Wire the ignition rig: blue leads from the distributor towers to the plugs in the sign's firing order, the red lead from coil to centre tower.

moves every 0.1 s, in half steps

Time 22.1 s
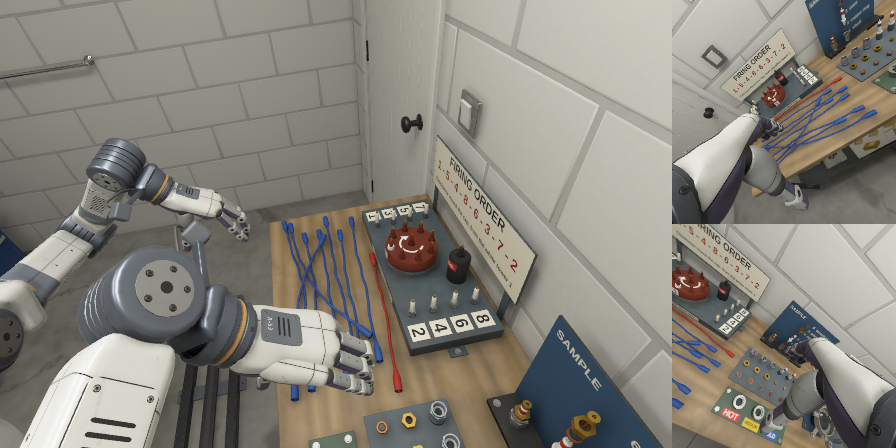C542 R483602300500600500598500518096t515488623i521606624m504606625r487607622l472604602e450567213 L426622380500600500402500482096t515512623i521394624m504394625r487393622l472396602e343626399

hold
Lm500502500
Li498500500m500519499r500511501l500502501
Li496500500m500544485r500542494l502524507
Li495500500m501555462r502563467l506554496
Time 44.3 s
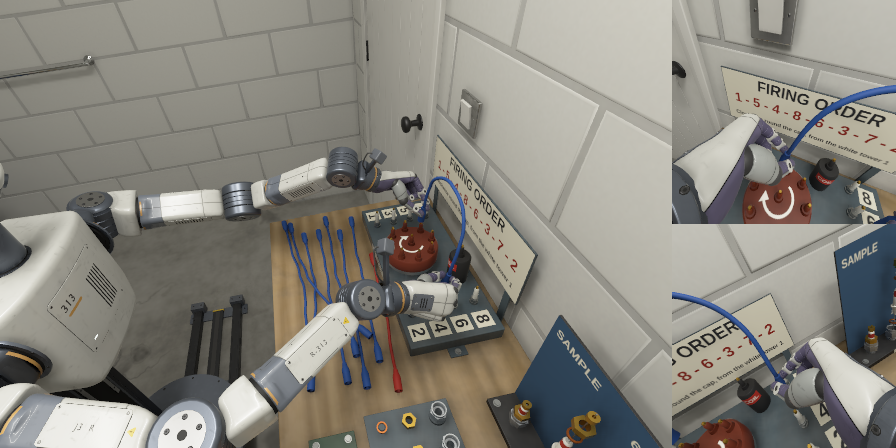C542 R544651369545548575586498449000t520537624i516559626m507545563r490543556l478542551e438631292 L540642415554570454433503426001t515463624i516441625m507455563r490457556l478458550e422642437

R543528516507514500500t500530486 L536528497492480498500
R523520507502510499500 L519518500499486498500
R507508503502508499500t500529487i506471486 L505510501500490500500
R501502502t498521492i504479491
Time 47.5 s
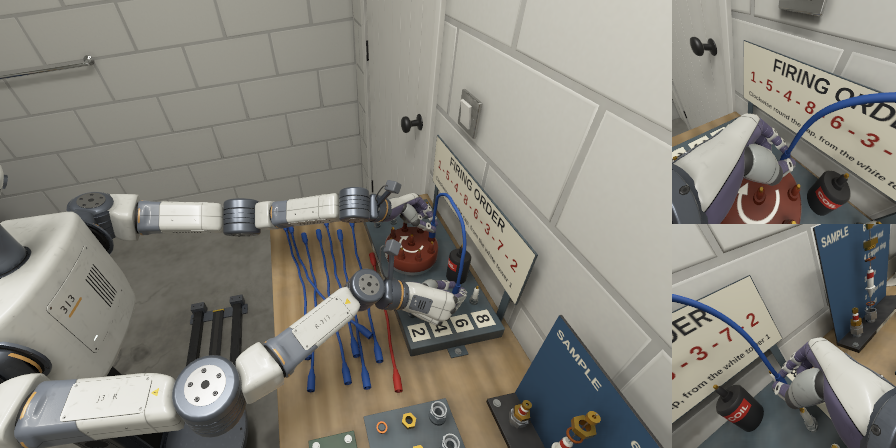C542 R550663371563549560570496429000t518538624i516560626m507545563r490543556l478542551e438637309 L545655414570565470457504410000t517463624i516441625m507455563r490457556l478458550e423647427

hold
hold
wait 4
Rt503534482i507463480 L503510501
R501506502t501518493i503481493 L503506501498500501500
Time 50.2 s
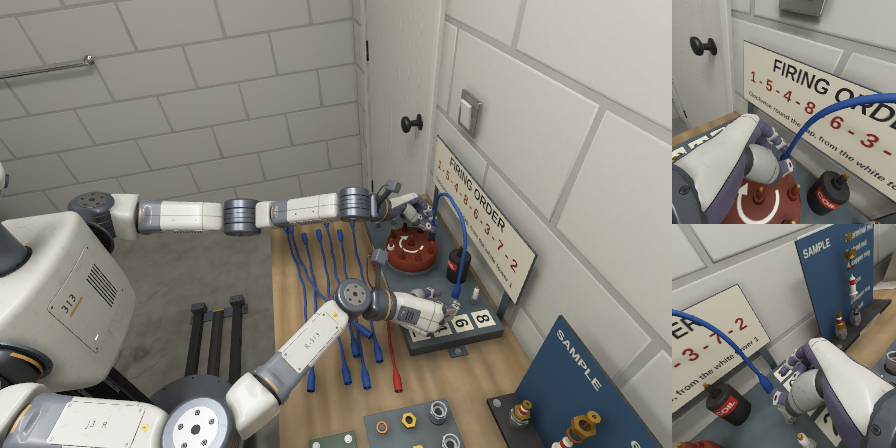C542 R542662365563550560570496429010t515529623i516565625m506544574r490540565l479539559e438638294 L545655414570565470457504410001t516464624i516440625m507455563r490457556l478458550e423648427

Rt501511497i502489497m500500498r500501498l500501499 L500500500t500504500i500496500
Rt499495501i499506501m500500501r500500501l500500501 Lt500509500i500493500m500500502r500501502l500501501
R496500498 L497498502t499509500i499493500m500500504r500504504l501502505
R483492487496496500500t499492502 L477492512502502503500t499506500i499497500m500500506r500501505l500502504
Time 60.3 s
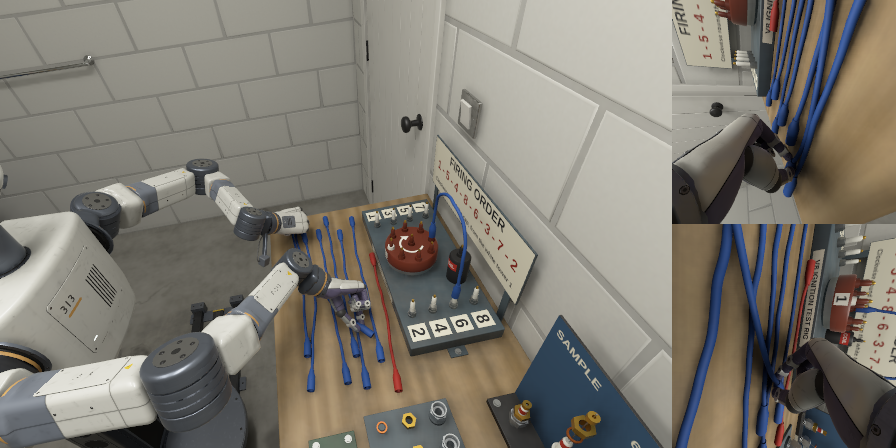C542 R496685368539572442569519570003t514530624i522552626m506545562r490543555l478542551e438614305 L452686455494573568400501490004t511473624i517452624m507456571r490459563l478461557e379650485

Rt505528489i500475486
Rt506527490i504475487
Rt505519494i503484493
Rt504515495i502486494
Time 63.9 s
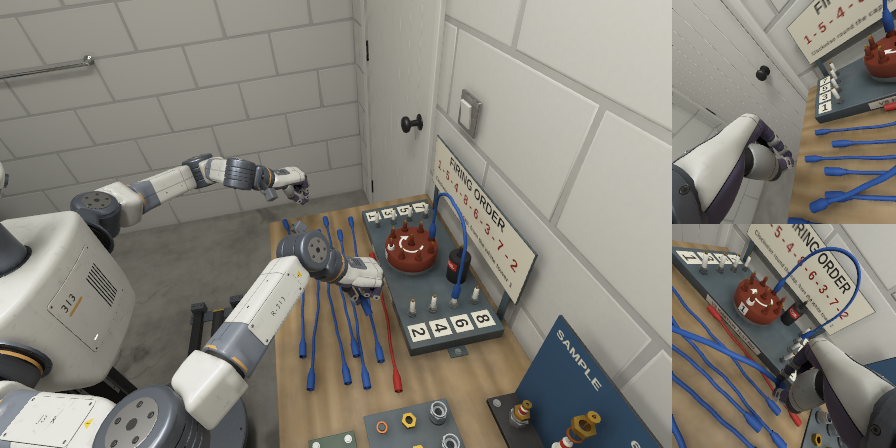C542 R499657366504600495592499539004t513530625i517553626m506545562r490543555l478542551e436610285 L461656453520596519424527442000t515460625i517449626m507456571r490460564l479461558e379645486

Lt501495498i501505498m500500497r500500497l500500498
Lt501495499i500502500m500500498r500499498l500499499
Lt500496499i499499500m500500501r500499500l500499500
Rt501517495 Lt500494499i500501500m500500503r500500502l500500502
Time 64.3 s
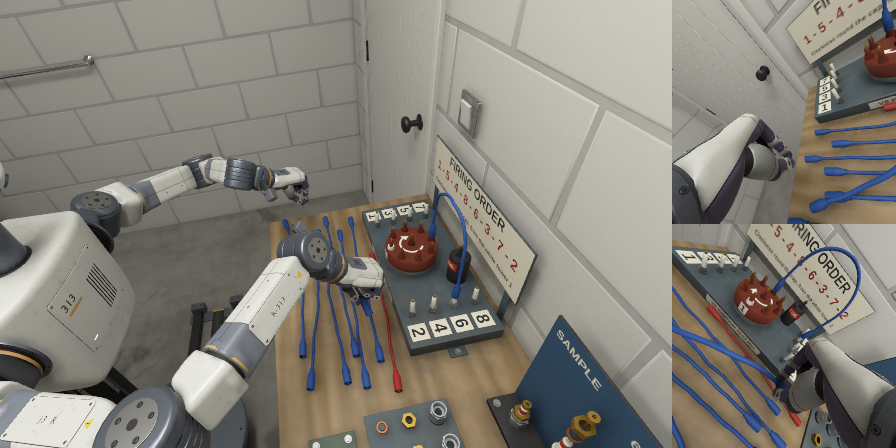C542 R500657366504600495592499539004t513530625i517553626m506545562r490543555l478542551e436610285 L461656453520596519423527442000t515460625i517449626m507456569r490459562l479460556e379645486

L498502501t501493498i501504499m500500502l500500501
R496512500493498497500 L487510506504500507500t501498499i501501500m500500501
R491526501487494494500 L472524512511502514500t500507499i499492500m500500502r500500502l500500501
R488544503478492490500 L461540517517502520500t500514500i498485500m500500503
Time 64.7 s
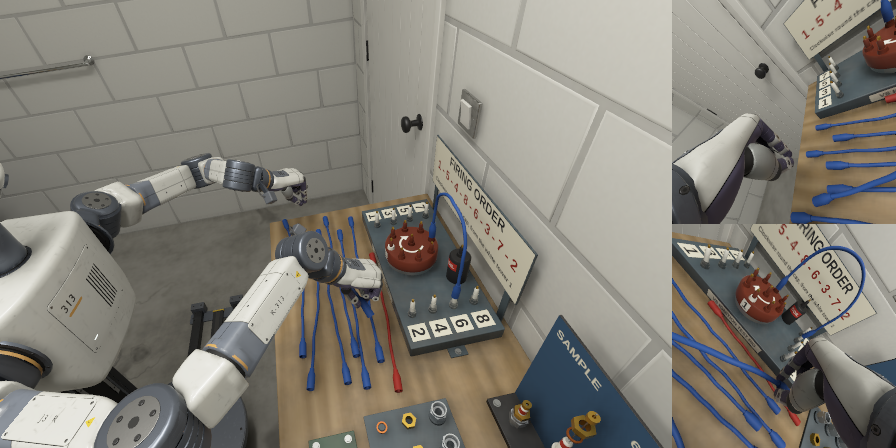C542 R499660366506599490591498541004t511530624i517553626m506545562r490543555l478542551e437610285 L458658454515596522422526443000t515461624i517447626m507457572r490460564l478460557e378645487

R489556502472494489500t505517495i503483493 L459552518520504525500t500513500r500500502
R492568502468496486500 L471560513522504529500l500500501
R497570502470496485500e508514540 L484560508521506532500
R499564503471494487500e506510541 L494552501520510530500
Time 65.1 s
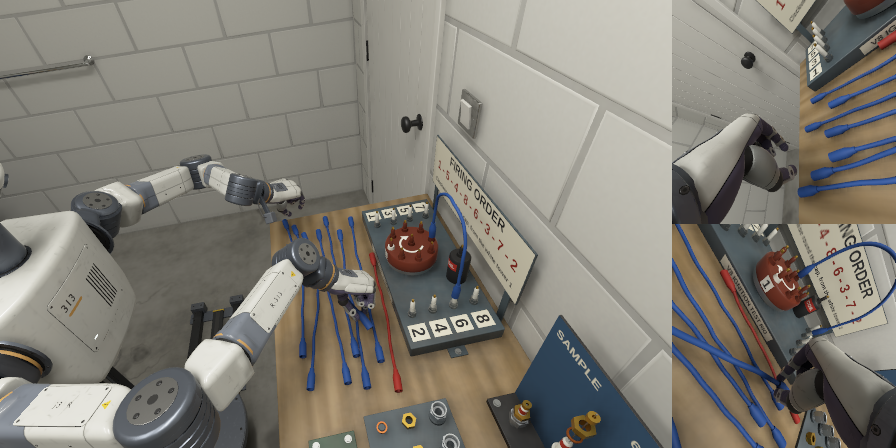C542 R498672366516594471589499545004t511530624i517553626m506545562r490543555l478542551e438613292 L451670457498593536416518449013t515473624i515433626m507456574r490460566l478460559e377647487

R498556501472492489500 L500542500521514527500l501501501
R497542502473484493500 L502530499522518522500
R498532504474478495500 L501520495520524518500
R498522504477478497500 L501512495517524516500
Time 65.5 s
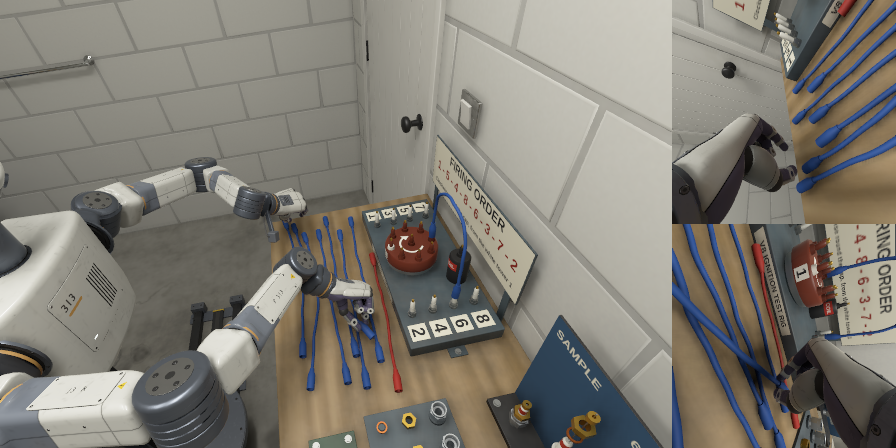C542 R498682365526586455584503554004t511530624i517553626m506545562r490543555l478542551e438615298 L451676458488585551408510462014t515474624i515433626m507456574r490460566l479461560e379648485

R496516505483482499500 L500506496512520512500
R498508504488488500500 L501502497507512508500
L501498497503508505500
R500500500497498499500
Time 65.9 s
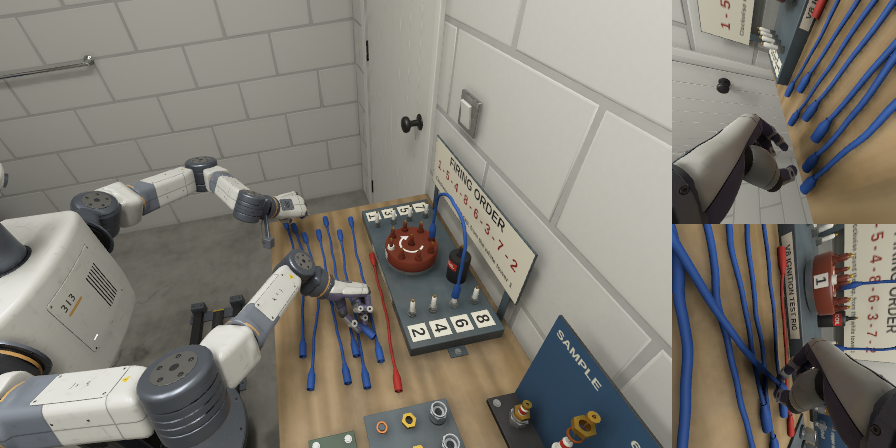C542 R497684366531581450579508561004t511530624i517553626m506545562r490543555l478542551e439615300 L451677457488581557404505472014t515474624i515433626m507456574r490460566l479461560e380647485

hold
Rt506517495
hold
hold
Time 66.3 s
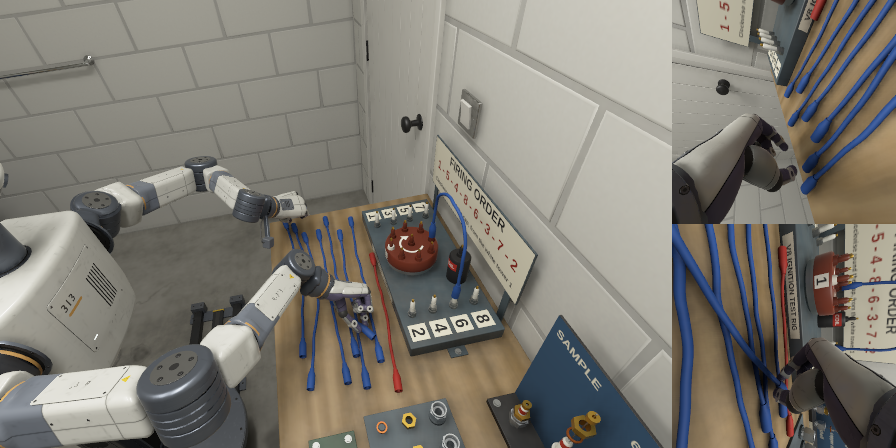C542 R497684366531581450579508561004t513530624i517553626m506545562r490543555l478542551e439615300 L451676457488581557404505473014t515474624i515433626m507456574r490460566l479461560e380647485

hold
hold
hold
hold
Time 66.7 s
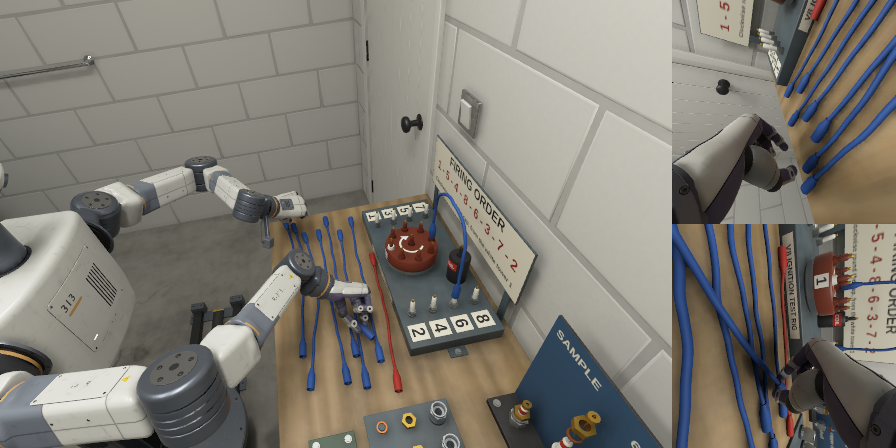C542 R497684366531581450579508561004t514530625i517553626m506545562r490543555l478542551e439615300 L451676457488581557404505473014t515474624i515433626m507456574r490460566l479461560e380647485

L497526488512498509500
L494550478524498516500
R500502500 L495552480518498515500
Rt503518495 L500534493508500505500
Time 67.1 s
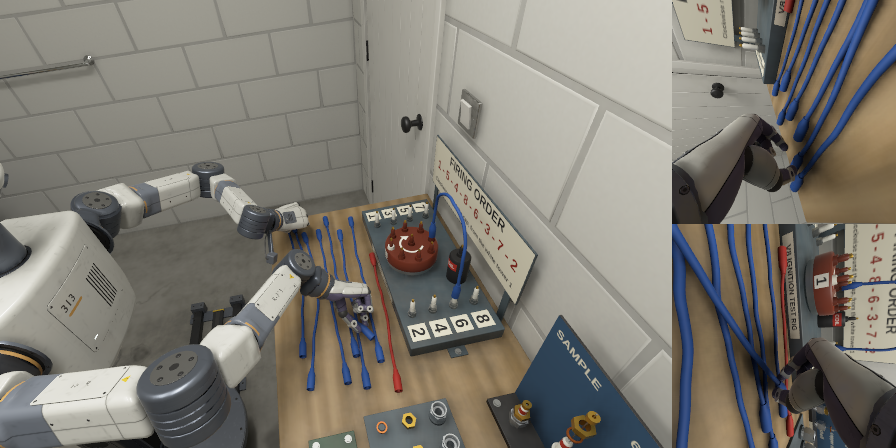C542 R498684366531581450579508561004t514530625i517553626m506545562r490543555l478542551e439615300 L450683454481574565404500472014t515474624i515433626m507456574r490460566l479461560e385651481

L507516503501506502500
L513506506500512500500
L512506504500510500500
L507510500e498496504
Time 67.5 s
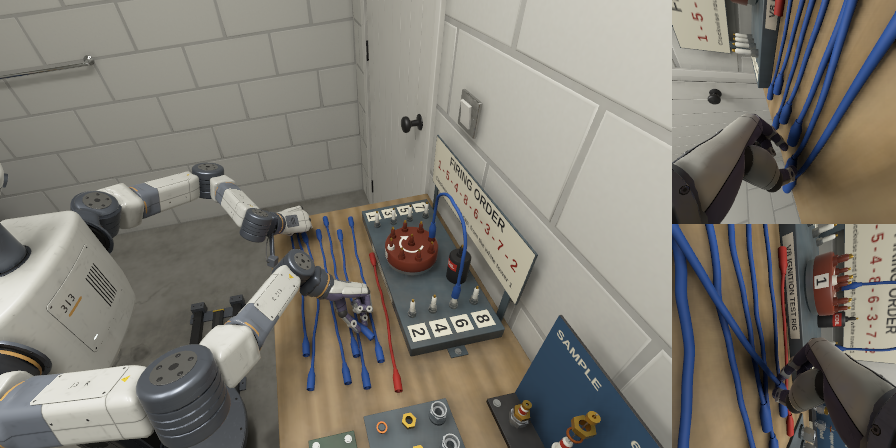C542 R497684366531581450579508561004t513530625i517553626m506545562r490543555l478542551e439615300 L452686455484573567403500477014t514474624i515433626m507456574r490460566l479461560e384652482

L503510501t501499500e499496503
hold
hold
Lt503493500i500507500
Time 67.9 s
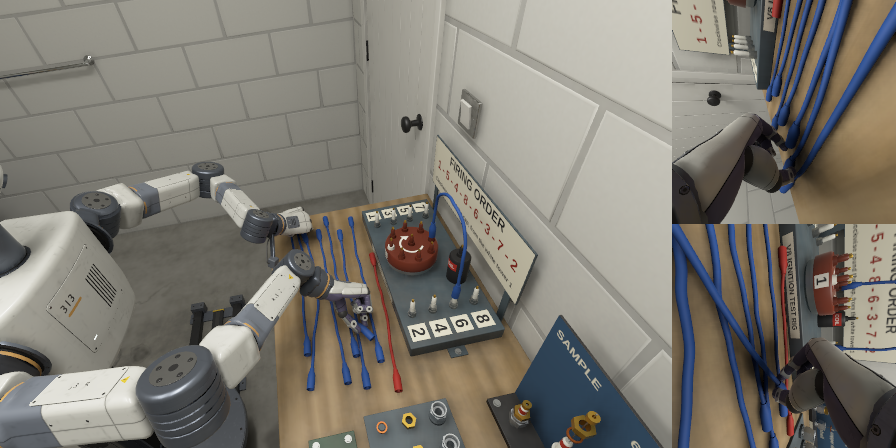C542 R497684366531581450579508561004t513530625i517553626m506545562r490543555l478542551e439615300 L452686455485573567403500478015t513475624i515433626m507456574r490460566l479461560e384651482

Lt502494500
Lt503493500i501508500
Lt503499500i501508500
Li501507500
